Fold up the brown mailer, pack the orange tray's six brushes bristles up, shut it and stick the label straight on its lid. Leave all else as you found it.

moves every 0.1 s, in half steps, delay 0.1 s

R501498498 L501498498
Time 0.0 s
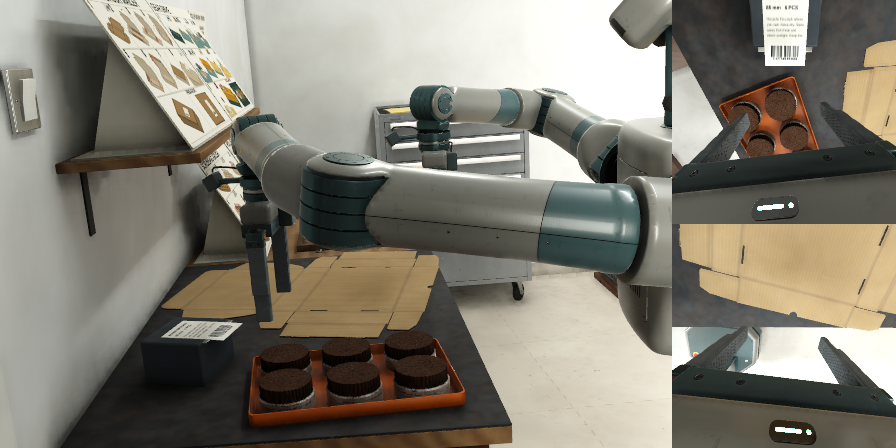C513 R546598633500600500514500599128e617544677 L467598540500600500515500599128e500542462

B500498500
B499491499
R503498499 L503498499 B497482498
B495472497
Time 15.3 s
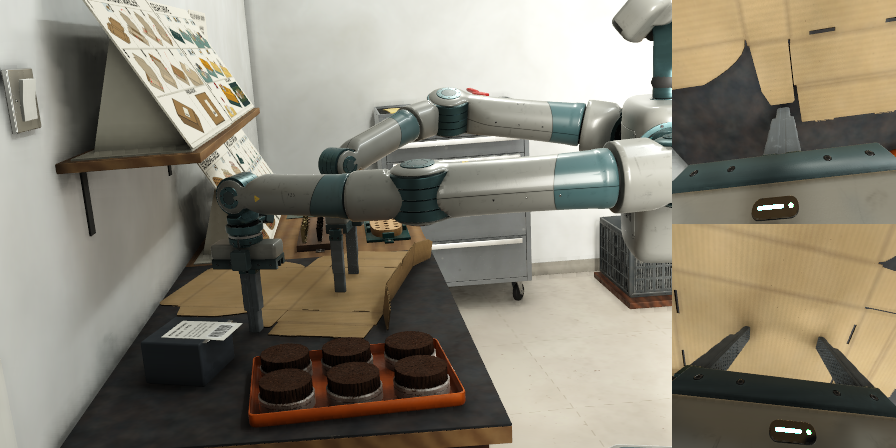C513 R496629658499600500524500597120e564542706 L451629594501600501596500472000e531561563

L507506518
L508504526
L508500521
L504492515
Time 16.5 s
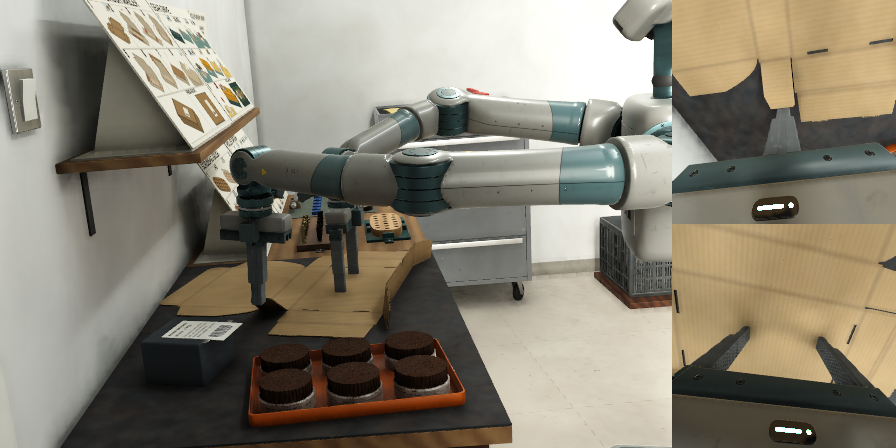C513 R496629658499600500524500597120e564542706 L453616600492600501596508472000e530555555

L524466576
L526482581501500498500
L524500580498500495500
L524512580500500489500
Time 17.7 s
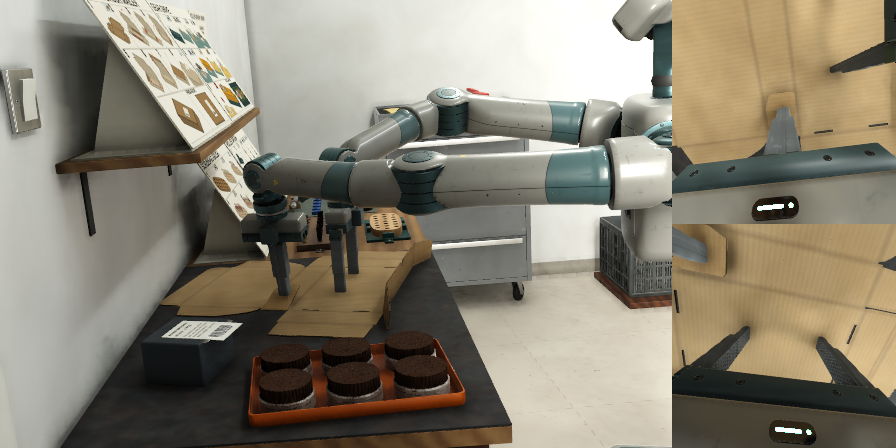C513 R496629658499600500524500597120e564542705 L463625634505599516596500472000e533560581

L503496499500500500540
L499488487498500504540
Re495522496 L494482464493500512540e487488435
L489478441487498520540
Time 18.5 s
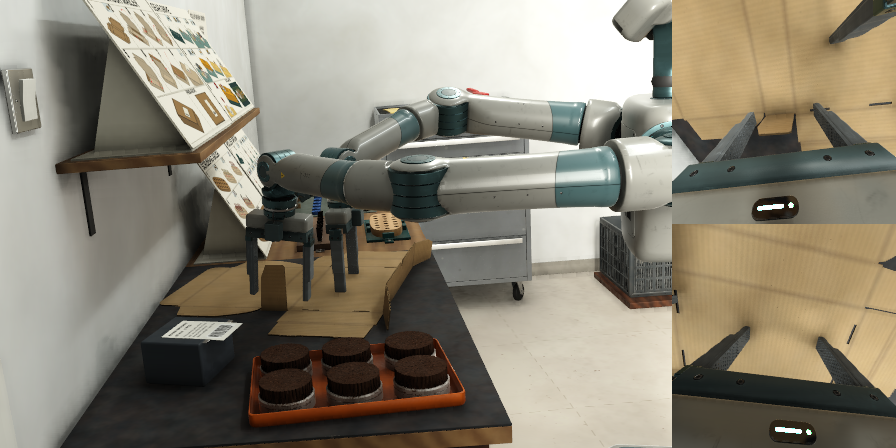C513 R496629658499600500524500597120e564542705 L461622621489599506595512472104e531559561

L524490484499500506500
L526484492501500507500
L525480493504500511500
L527478494503500512500e505486450
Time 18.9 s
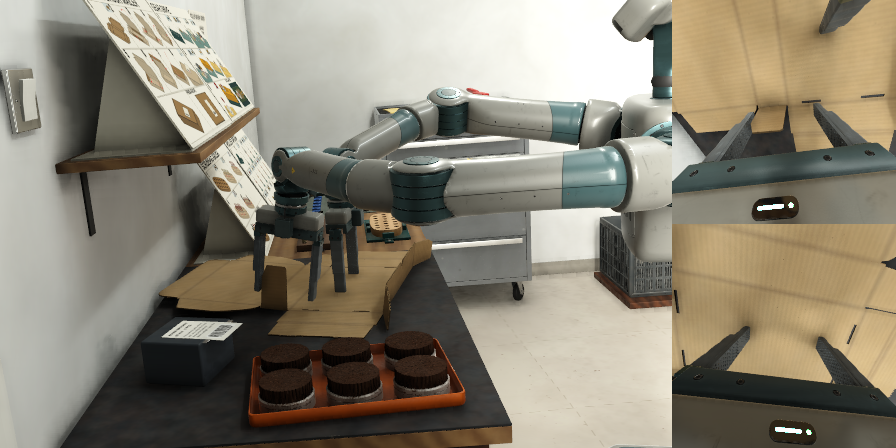C513 R496629658500600500524500597120e564541705 L465619618482598505594519472104e531558549

Re497518497 L530480491501498513500
L534482493496496514500
L536484494494492515500
L538494493489488515500
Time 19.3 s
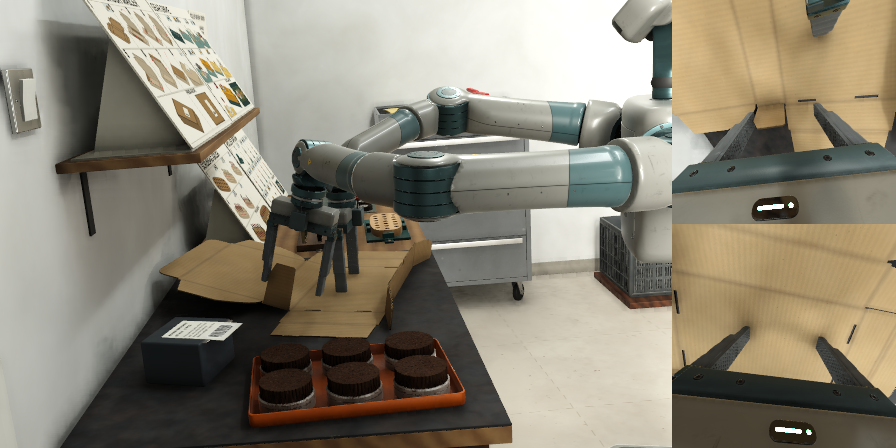C513 R497628658500600500523500597120e564541705 L470615617472596504592528474105e532554541

L540500493489484515500
L542502494489480515500
L542508494493478512500
L541510496495476511500
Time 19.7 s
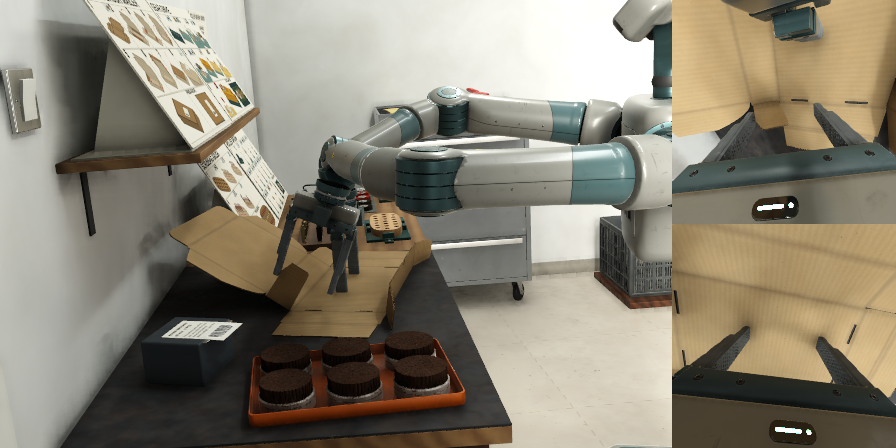C513 R497629658500600500523500597120e564541705 L476614616461592496591538483105e532552539

L541516496498476510500
L540520498500474511500
L540524498505474509500
L539528500509474508500
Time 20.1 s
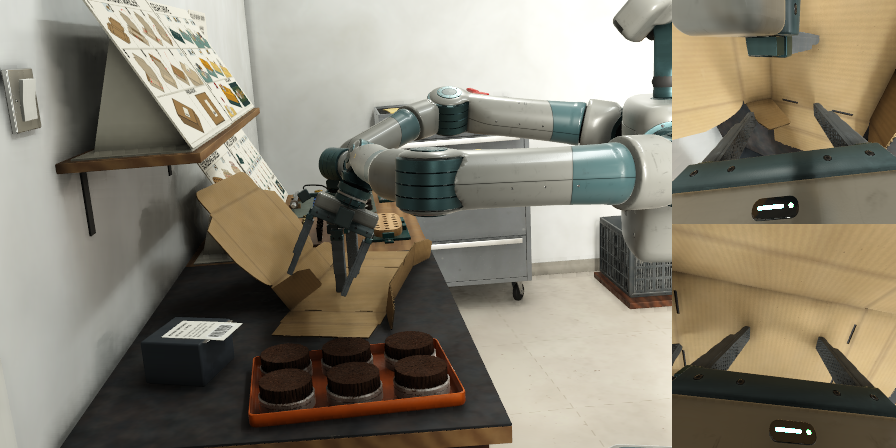C513 R497629658500600500523500597120e564541705 L483615616453588491589546496104e532553539

L538532499514478508500
L533536499515482506500
L522542499512488503500
L512548499
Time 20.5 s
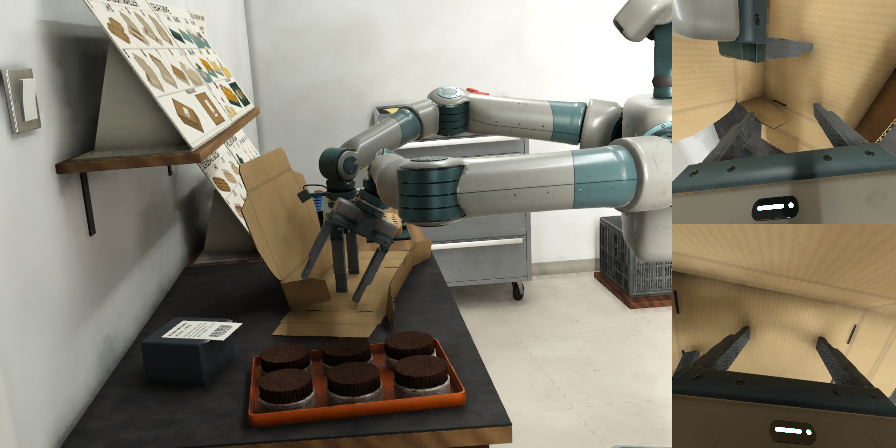C513 R497629658500600500523500597120e564541705 L488619616448585492585552509104e532556537

L503544499
hold
hold
hold
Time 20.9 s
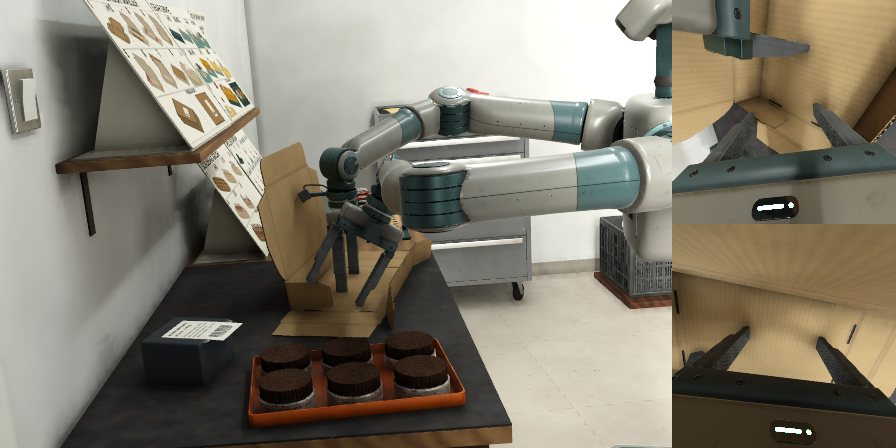C513 R497629658499600500523500597120e564542705 L489620616446584493583554512103e532558536

R499494506501504498500 L498534499
R498456514498506499460
R502430536493508501460 L501534498
R506416555488506503460
R515436581481504505460e549472598
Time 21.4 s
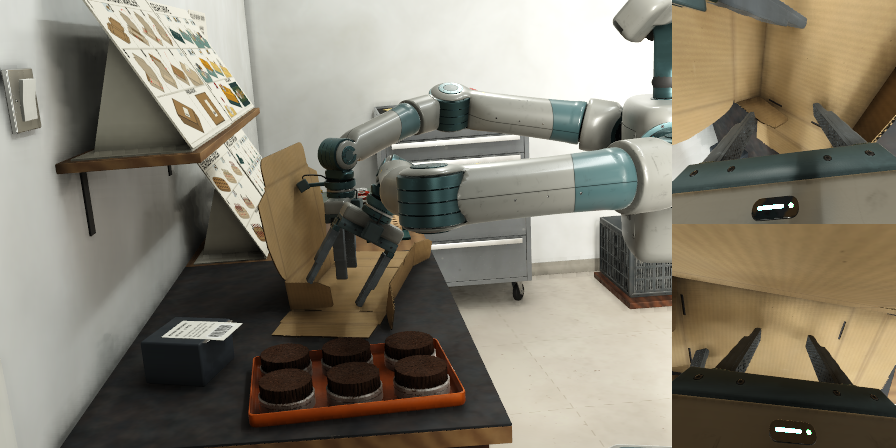C513 R497620663499600497526503597080e567537711 L489620615446584493583554512103e532558536

R519456600475502507460e559488615
R520470614473500508460e570502625
R522474619471500507460
R524476620471500507460
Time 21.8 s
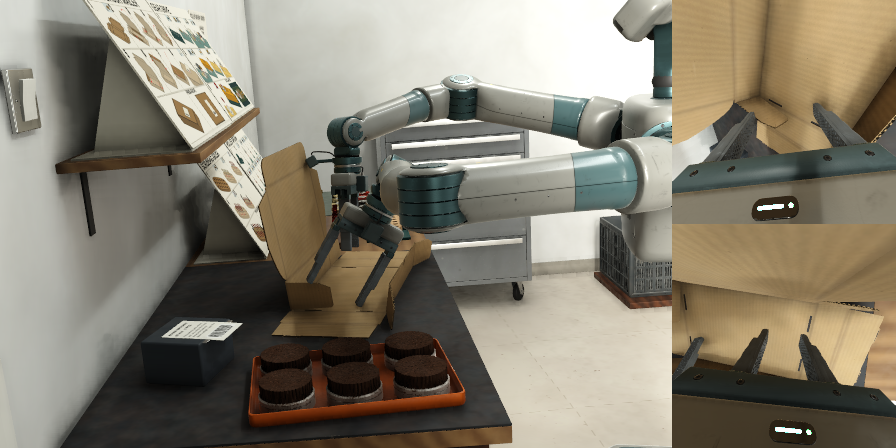C513 R500613681495598482526519595040e578536732 L489620615446584493583554512103e532558536

R523476617471500507460
R514478613473500508500
R496480603473500508500e545536557
R469486585478500506500e508532517
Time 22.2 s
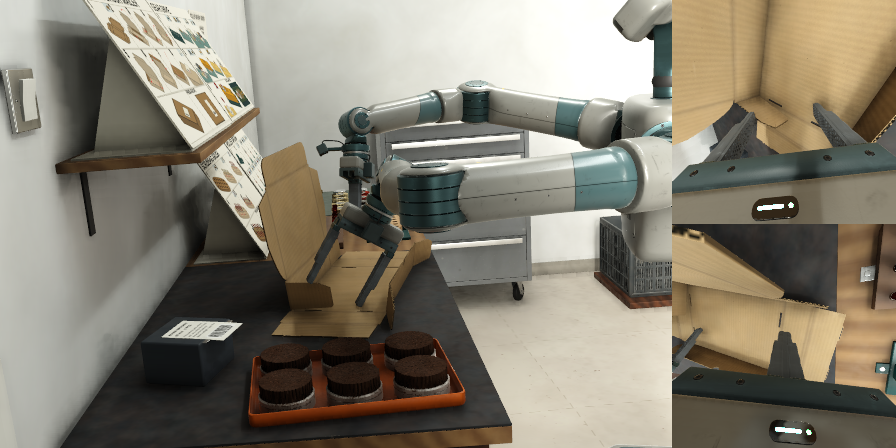C513 R503609701490593465524536590000e590542748 L489620616446584492583554512103e532558536

R441492566482500505500e472528479
R417508540486500503500
R407524518489500504500
R422554499
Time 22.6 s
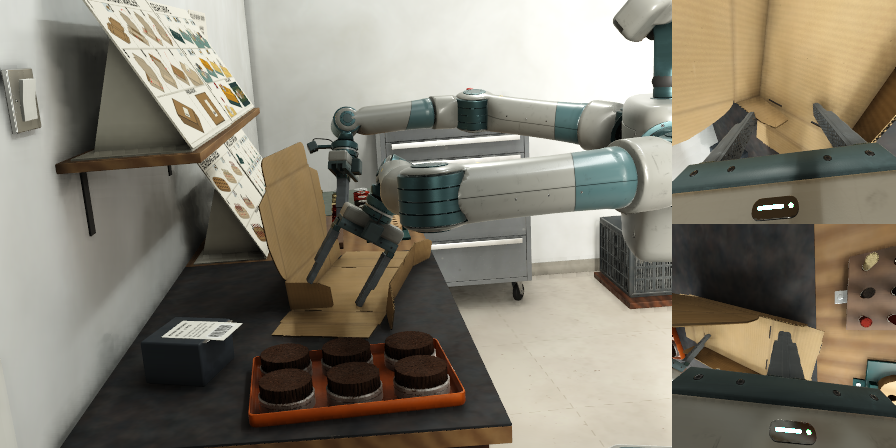C513 R491609710488589456523546586000e583548741 L489620616446584492583555512103e532558536

R448574488
R493570495503504503500
R534548506503506508500e554510565
R560524509504510515500
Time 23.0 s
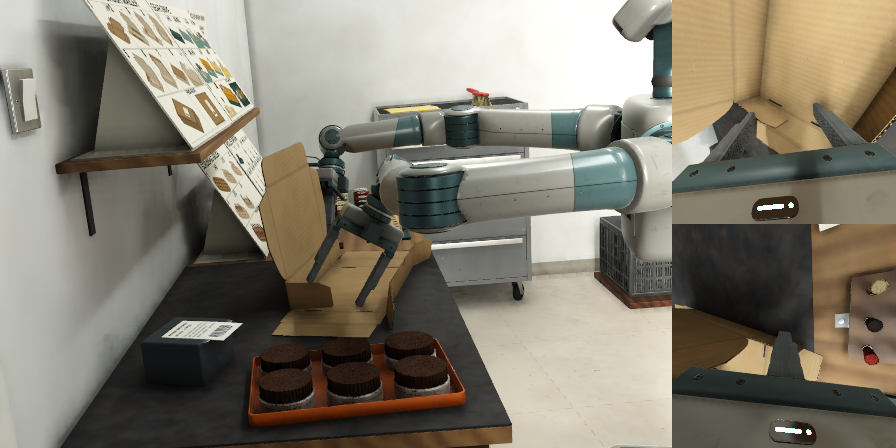C513 R486619709487589455523547585000e578555735 L489620615446584492583554512103e532558536

R565510496506512520500
R562504479507514525500 L500534500
R555498459509516530500
R552498442509518534500
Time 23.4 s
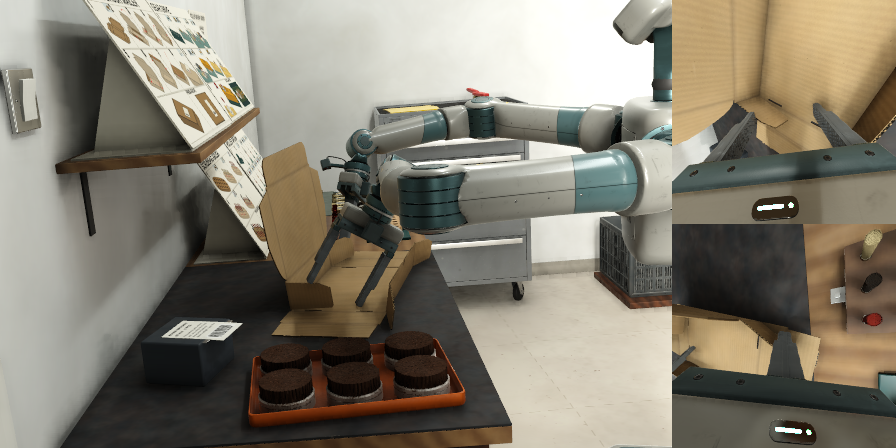C513 R496621709473588460524546585000e594552753 L489620615446584492583554512102e532559536

R541496422509518534500
R529496408507516534500
R517502396505512524500
R511510389e462486472
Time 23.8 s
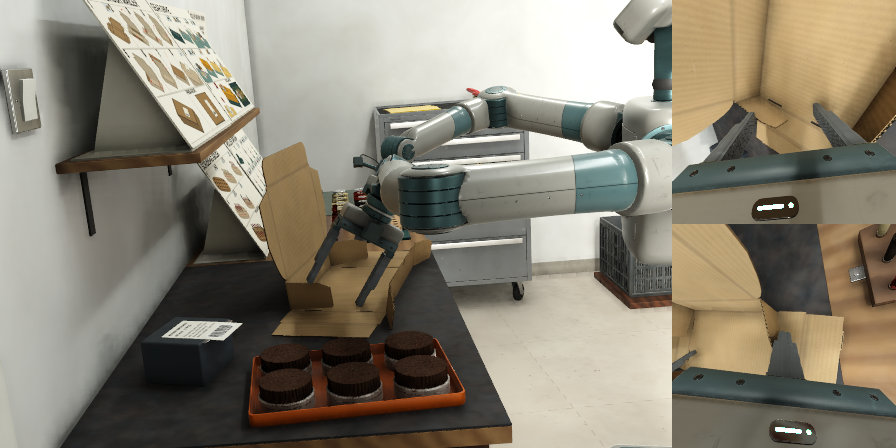C513 R503621694449581470524546585000e605546760 L489620616446584492583555512102e532559536

R491512396e440492456
R470512408e433498449
R445508430e431504444
R430504450e435506443
